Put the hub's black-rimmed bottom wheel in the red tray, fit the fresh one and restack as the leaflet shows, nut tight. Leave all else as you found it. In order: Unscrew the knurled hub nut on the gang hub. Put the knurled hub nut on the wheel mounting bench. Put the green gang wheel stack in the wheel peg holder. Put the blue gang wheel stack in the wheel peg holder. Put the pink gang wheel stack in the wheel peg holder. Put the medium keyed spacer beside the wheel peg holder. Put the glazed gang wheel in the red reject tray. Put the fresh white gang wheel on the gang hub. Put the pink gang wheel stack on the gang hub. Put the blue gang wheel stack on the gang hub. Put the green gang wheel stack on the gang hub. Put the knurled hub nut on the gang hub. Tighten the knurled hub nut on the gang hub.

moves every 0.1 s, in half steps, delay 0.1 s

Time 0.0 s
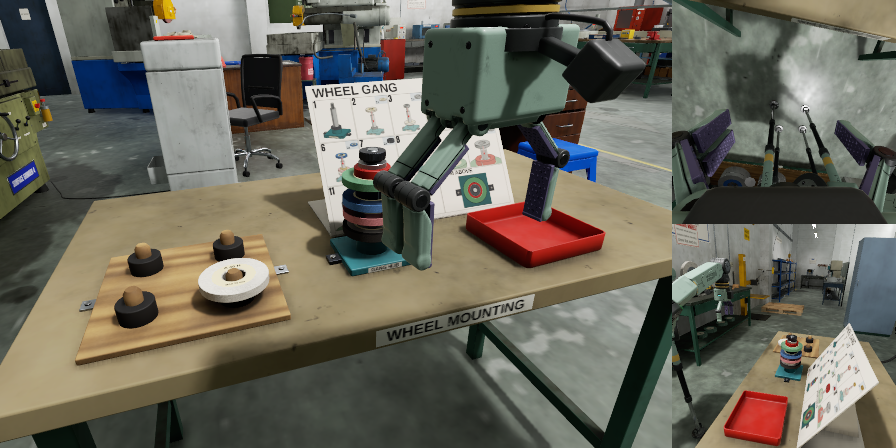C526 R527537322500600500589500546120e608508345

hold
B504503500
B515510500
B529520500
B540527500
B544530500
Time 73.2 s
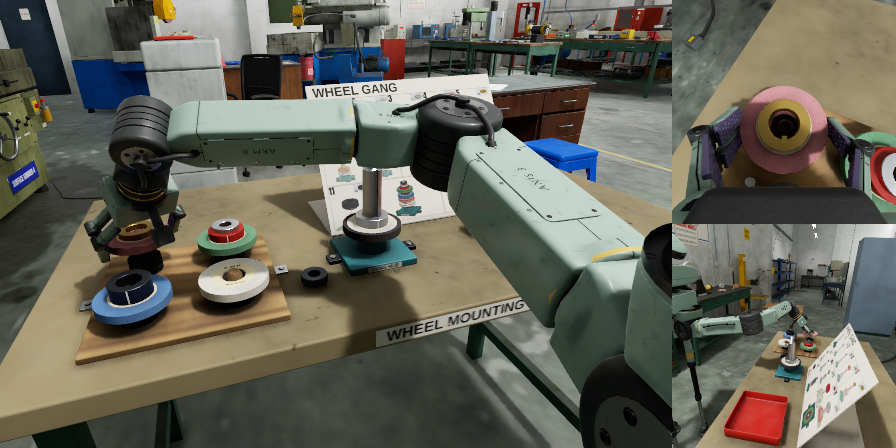C526 R418574399458577548575500566099e534532372

R503524501
R503524501
R502522499
R501518497e502516504
R501510497
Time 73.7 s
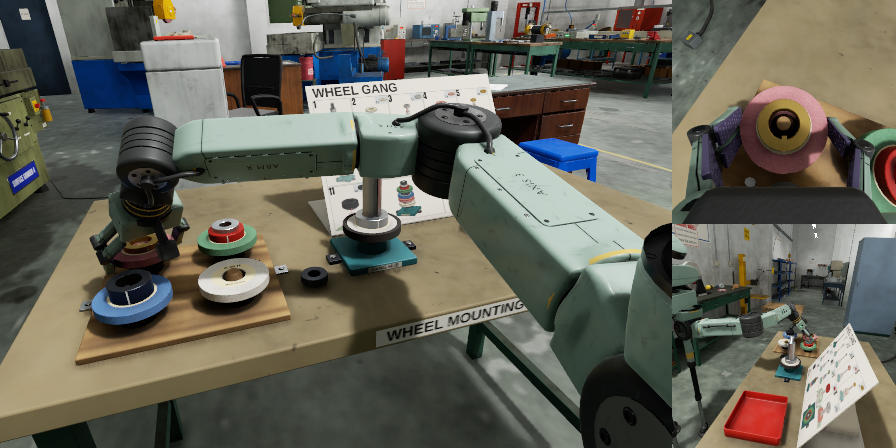C526 R418580399458577548575500566099e535534373

hold
hold
R501500502502500499512
hold
R500500500500500500500
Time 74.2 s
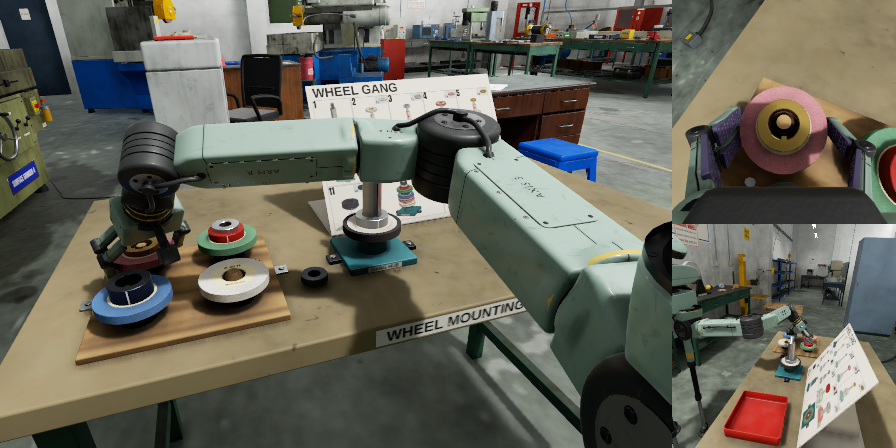C526 R419581399458576549575500566103e535536373

hold
hold
hold
R500482500
R502460499
R504432500
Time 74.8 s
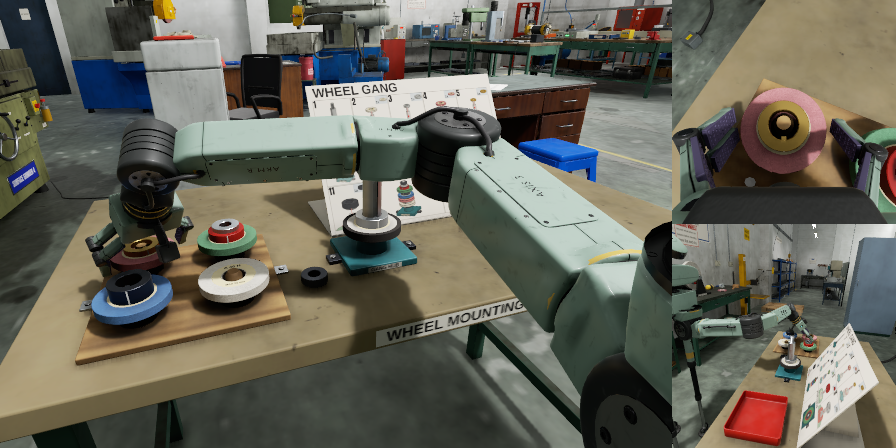C526 R419578399458576549575500566111e535535373

R513418501500502500460
R535416507499504498460
R563430511497508499460
R584442515497512497461
R597446515495514498500
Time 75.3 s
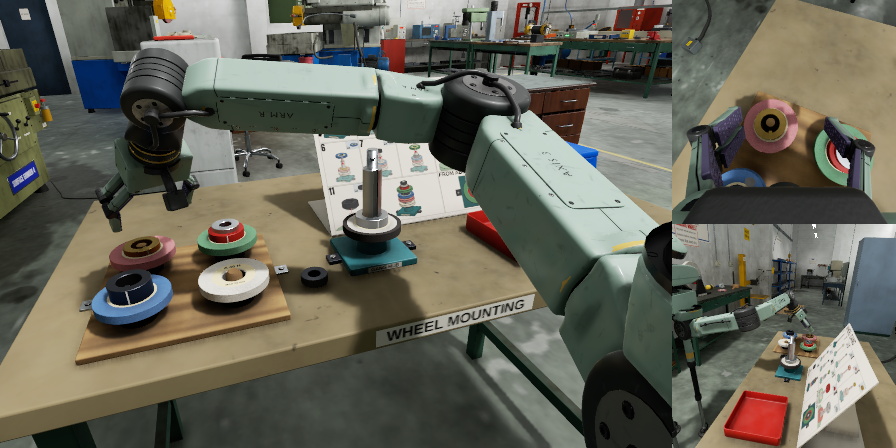C526 R428560400460577549578500563095e540526372

R601448515495514498500e576480497
R602452517495512498500
R602452517497512497500
R599450516497514497500
R599450516496514495500e563494490
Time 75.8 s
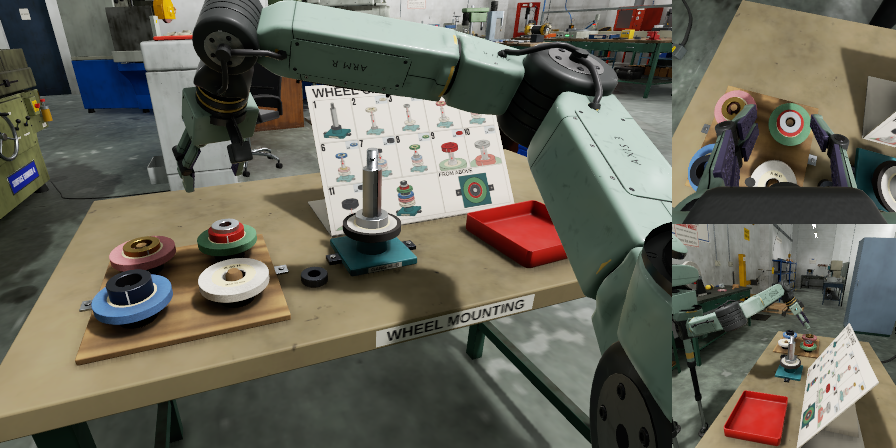C526 R453547404466579551584501554068e560519370

R602450517494514496500e561514495
R602452517495514498500e559510491
R604452518497514497500
R604458518496514495500
R604466518494514496500
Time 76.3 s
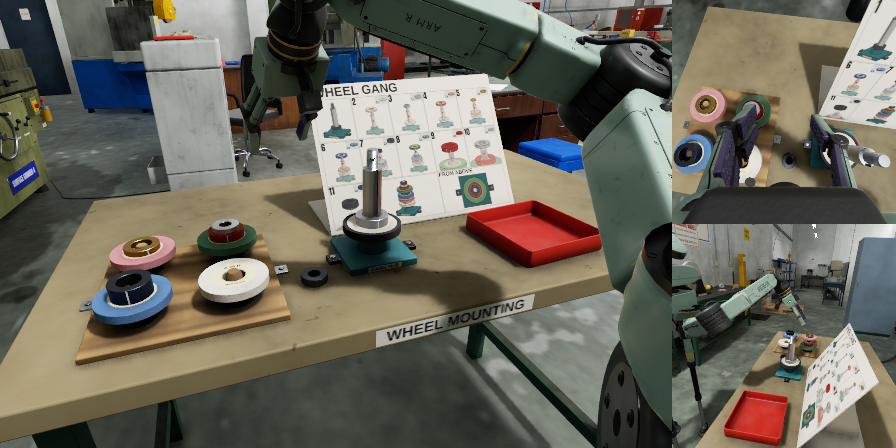C526 R480534408474581552590501544068e577519367

R609476518495514498500
R611484518497516497500
R604498516497514497500
R588512516497512497500e557506470
R563540511497508497500e549516478
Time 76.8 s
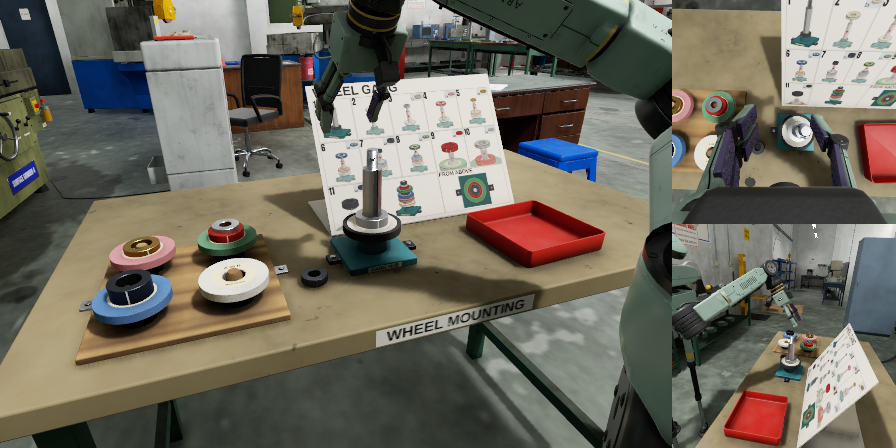C526 R506530411481584551594501533068e594518359

R537564506497506499500
R516588502
R503598503
R500602500
R499600498499500498500
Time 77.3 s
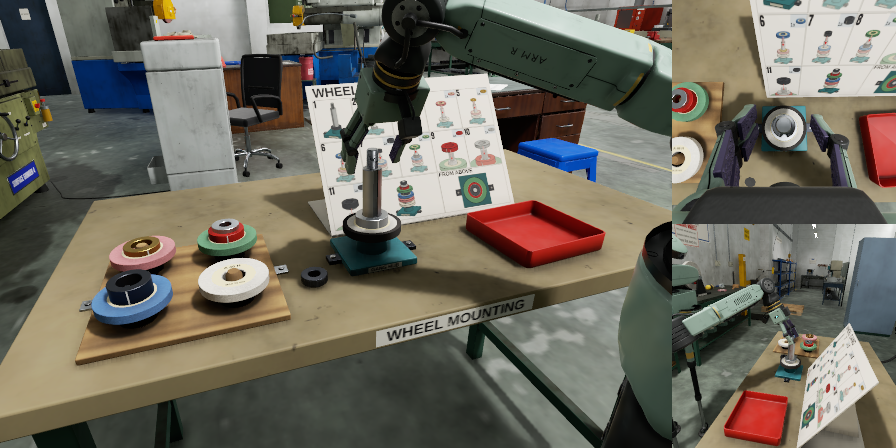C526 R513549413484585551596501530068e604527356

R500586500
R500568500
R500550500
R499536498
R500520500
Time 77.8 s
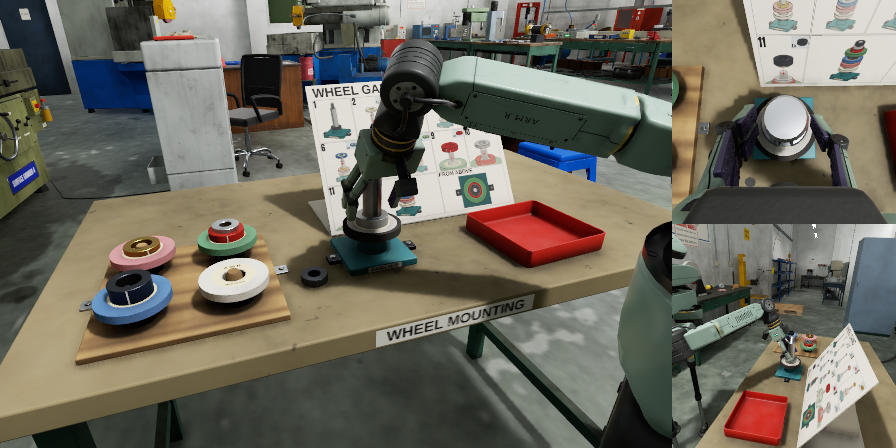C526 R513567413484585551596500529068e607536356

R500508500
hold
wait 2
R500500500500500500478
hold
hold
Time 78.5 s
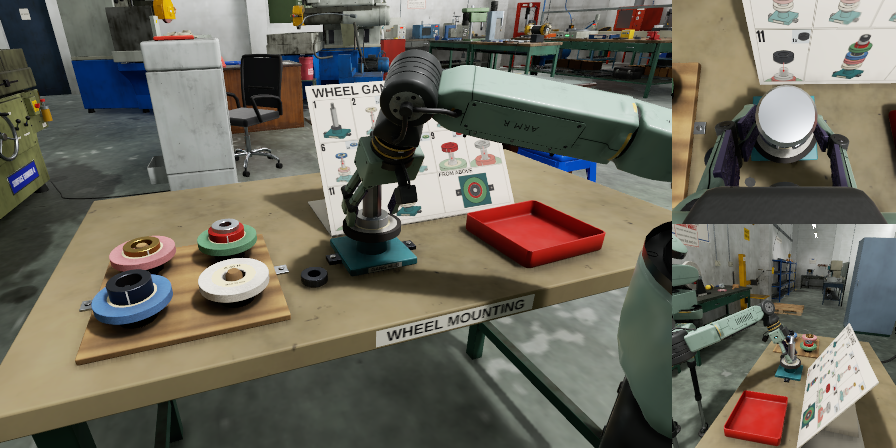C526 R513569413484585551596500529067e607537356

hold
hold
hold
hold
hold
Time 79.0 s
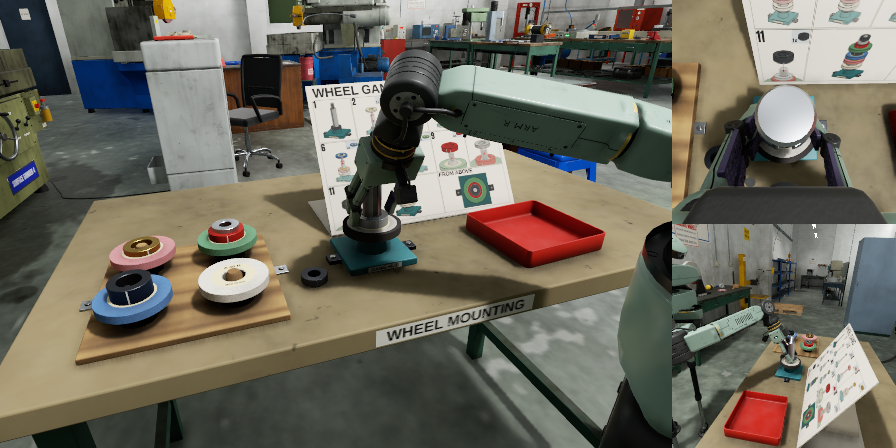C526 R513569413484585551596500529055e607537356

hold
hold
R500482500e500498500
R500462500e494490502
R500436500
R499420498
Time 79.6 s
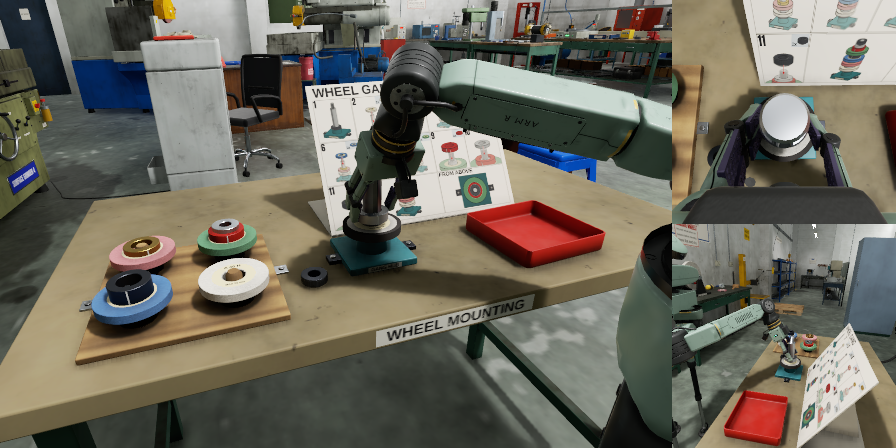C526 R513566413484585551596500530055e607537356

R499408498
R500406500
R500408500
R499408498
R493418492
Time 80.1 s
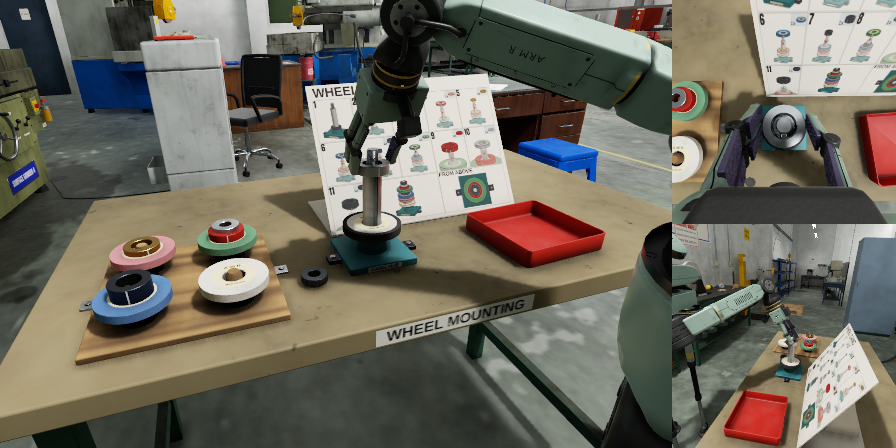C526 R513544413484585550596500530055e603525356

R481432486
R458456472
R438478458
R422500445
R416512441e446482520
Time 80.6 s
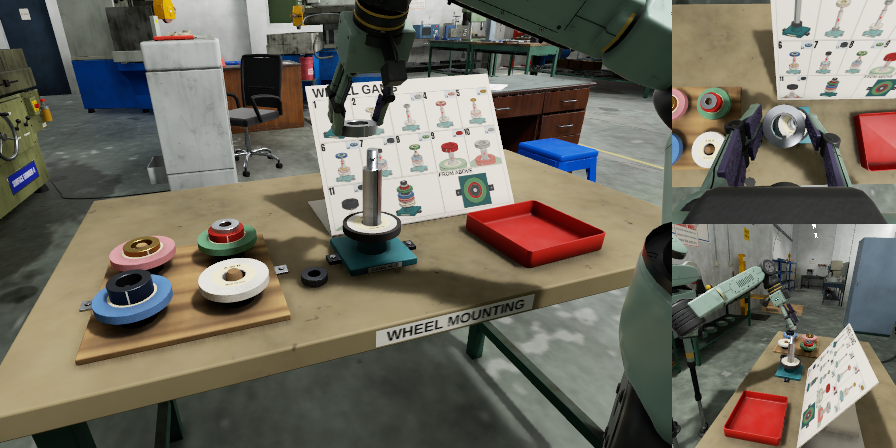C526 R505529407485585551596500530055e595515357

R416528441
R418542443
R424554445
R427562448e443508523
R430564451e437536536
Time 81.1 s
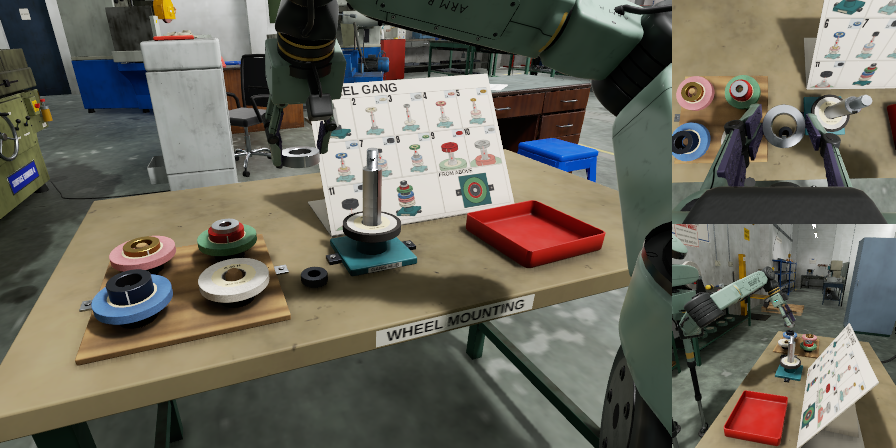C526 R484538393485585551596500529055e580511362

R430566451e430538535
R431566452e431526526
R436564455
R447564461
R463562474
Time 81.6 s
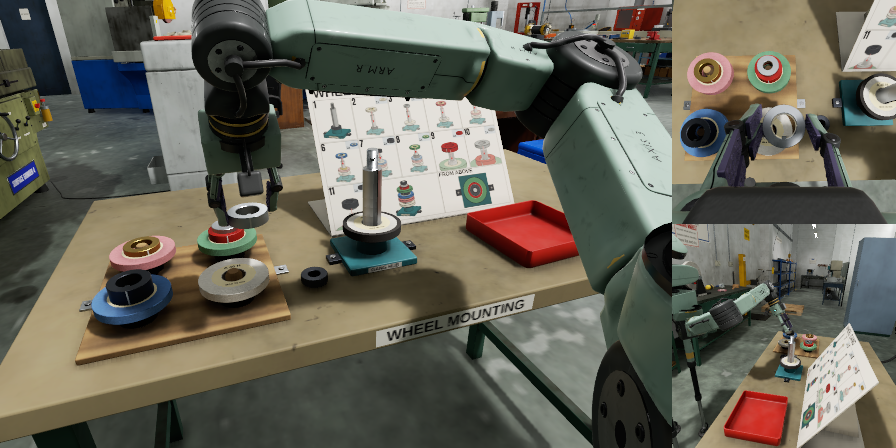C526 R466555381485585551596500529055e563517369

R481552486
R493540494
R502522499
hold
hold
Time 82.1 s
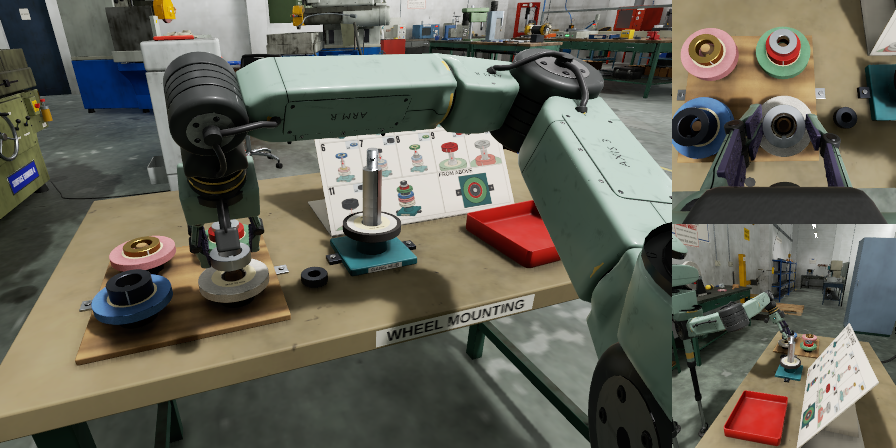C526 R461567377484585551596500530055e558521371

R500498500
hold
hold
R500510500
R498520501
R498528501
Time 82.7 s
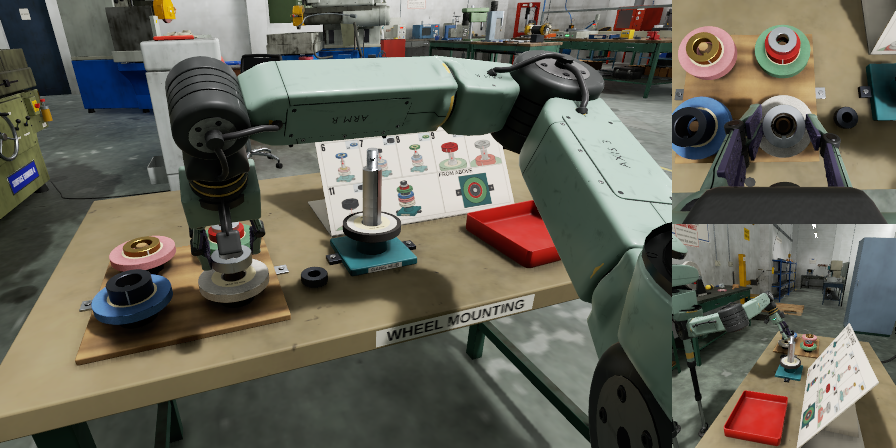C526 R461568377485585551596500529055e558521371

R498524501
R499514498
hold
hold
hold
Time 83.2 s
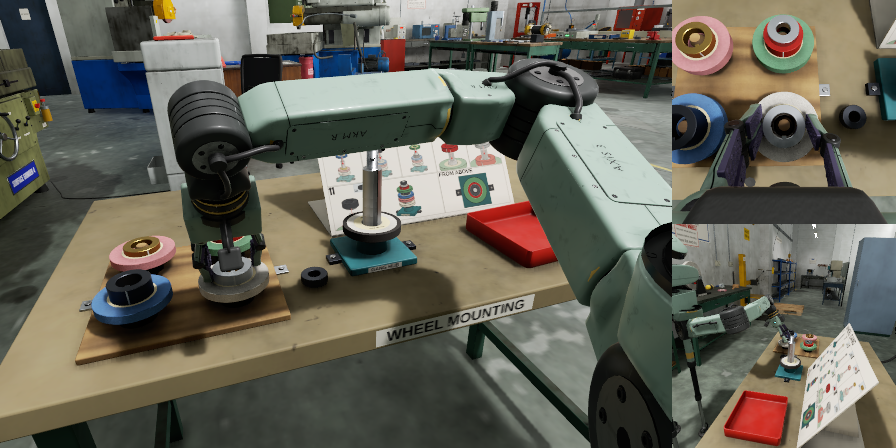C526 R461573377484585551596500529055e557523372

R500500500500500500513
hold
hold
hold
hold
hold
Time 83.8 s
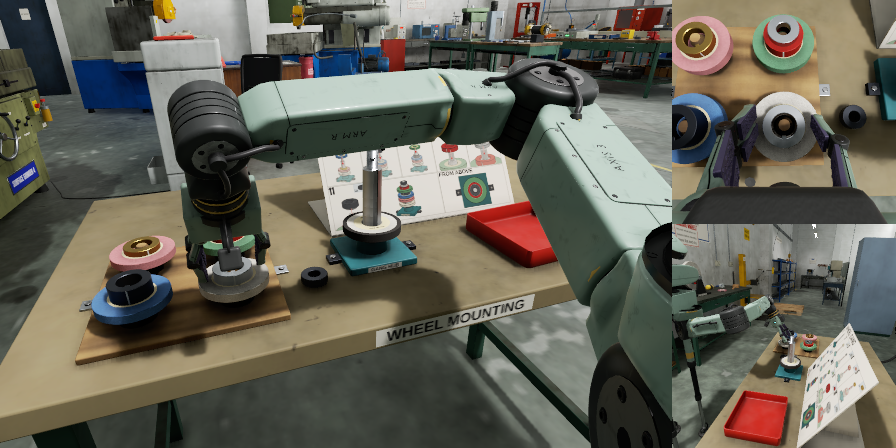C526 R461573377484585551596500529068e557523372

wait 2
R501482502
R501460502500500500540
R509432507500500500540
R521418515503500501540e523474488
R545416531504500500537
